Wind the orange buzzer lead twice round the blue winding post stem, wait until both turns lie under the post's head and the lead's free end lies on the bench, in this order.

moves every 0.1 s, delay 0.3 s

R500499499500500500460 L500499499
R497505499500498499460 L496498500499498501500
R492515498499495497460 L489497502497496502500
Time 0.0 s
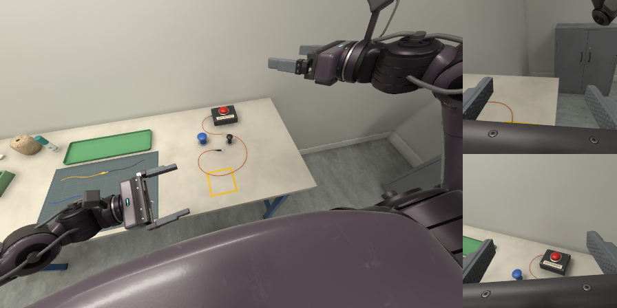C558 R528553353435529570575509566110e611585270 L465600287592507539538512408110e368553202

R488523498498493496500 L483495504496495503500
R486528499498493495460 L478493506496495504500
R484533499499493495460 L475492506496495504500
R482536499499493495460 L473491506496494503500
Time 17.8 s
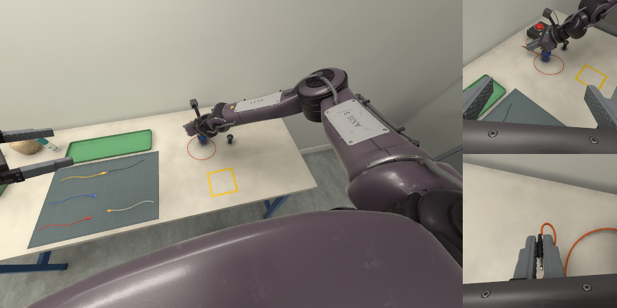C558 R455645384455563563582500558007e552559325 L397580304558550564574500433110e384508191

R532505456497501498500
R518506449495498497500
R504506445496495497500
R493506443497492498500
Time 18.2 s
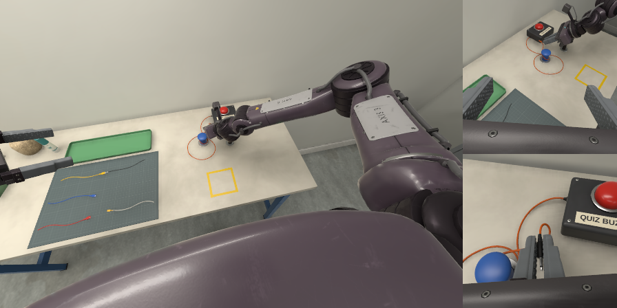C558 R475646374461565565586500551007e568555323 L397580304558550564574500433110e384508191

R487505443498490498500e493502502
R484502444498489499500e490501503
R484500444499488499500e487501503
R485500444499487500500
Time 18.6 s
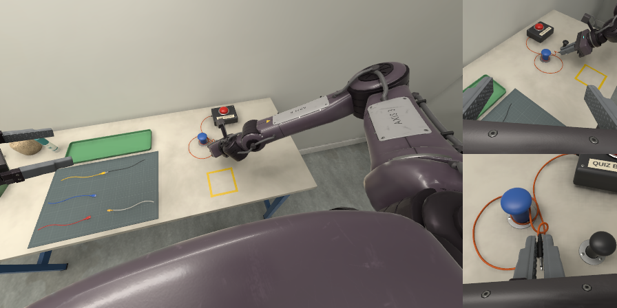C558 R476649351458570557581500559007e570556322 L397580304558550564574500433110e384508192

R485500443499486500500
R485500443499486500500
R485501444500485500500e487513501
R484502443500484500500e486517500
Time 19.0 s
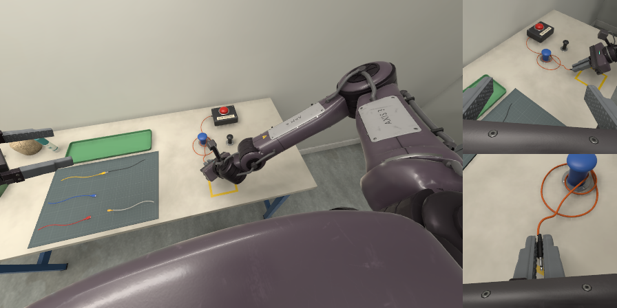C558 R470649329451572549571500571007e566556323 L397580305558550564575500433110e384508192

R485502443499484500500e477511501
R485501444499484500500
R486501449500485500500
R488501453500486500500
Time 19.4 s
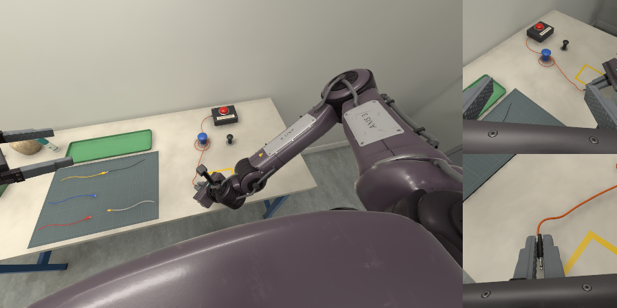C558 R462650301440572535550500586007e557562324 L397580305558550564574500433110e384508192

R491500461500488500500
R493499468500490500500
R495499475499492500500
R496499481499494500500
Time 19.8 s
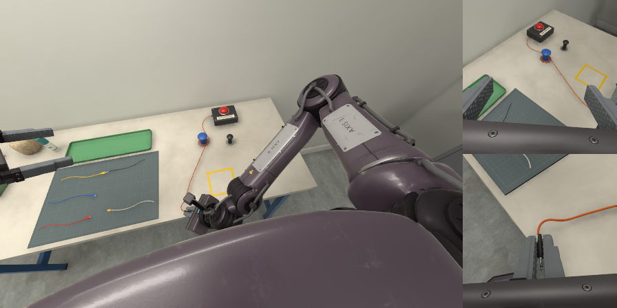C558 R457651282435573522532500595007e548564324 L397580305558550564575500433110e384508192

R498500489
hold
hold
hold
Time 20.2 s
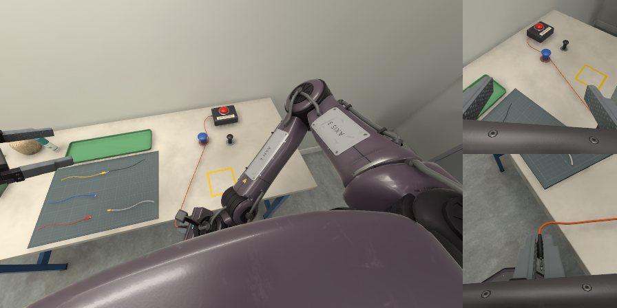C558 R454650271433573514521500598007e541566323 L397580305558550564574500433110e384508192

R504499511501504502500
R507499524501508504500
R509499534502509504500e520496502
R511500539502510504500e532507499
